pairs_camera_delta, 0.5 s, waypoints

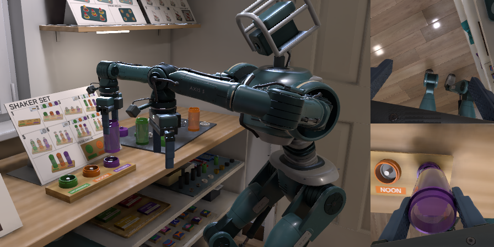R -267 17 1333, -1 96 29, 27 -27 92, 57. L -59 85 988, -1 96 28, -33 -27 91, 110. Base. Camera 558, 1 -96 -28

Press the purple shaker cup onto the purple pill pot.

R: position x=-2 y=+19 z=-1 rotation rx=-0.2 ry=+0.3 rz=+0.2 grip=-10 | L: position x=+1 y=-1 z=+0 | base forward=+0 left=+0 turn_left=+0.0
